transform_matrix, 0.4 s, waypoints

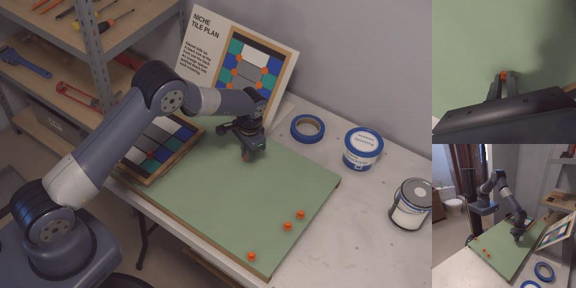R 623 -162 801, -1 0 -100, 37 93 0, 13. Base. Camera -158 -632 1917, 52 39 -76, 60 -80 0
matrix: -0.927 0.375 -0.005 0.623 0.375 0.927 0.000 -0.162 0.005 -0.002 -1.000 0.801; gripper: 0.013
base: 0.000 0.000 0.000

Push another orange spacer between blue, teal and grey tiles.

matrix: -0.928 0.373 -0.003 0.622 0.373 0.928 0.001 -0.161 0.003 0.000 -1.000 0.820; gripper: 0.008
